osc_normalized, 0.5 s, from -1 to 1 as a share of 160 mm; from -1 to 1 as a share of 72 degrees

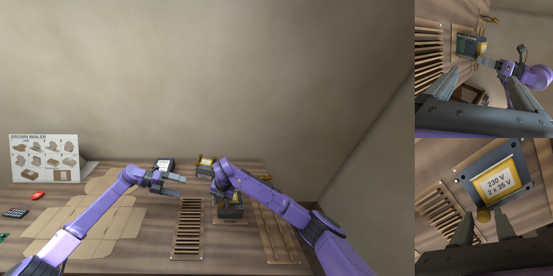R 493 -136 967, -1 0 -100, -48 -88 1, 40. L 552 40 1037, -16 -93 -34, -6 -34 94, 94. Base. Camera 138 -14 1565, 82 -13 -56, -16 -99 0

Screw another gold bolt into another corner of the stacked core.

[0.017, -0.036, 0.178, 0.000, -0.001, 0.203, 0.15, 0.000, 0.000, 0.000, 0.000, 0.000, 0.000, -1.00, 0.000, 0.000, 0.000]
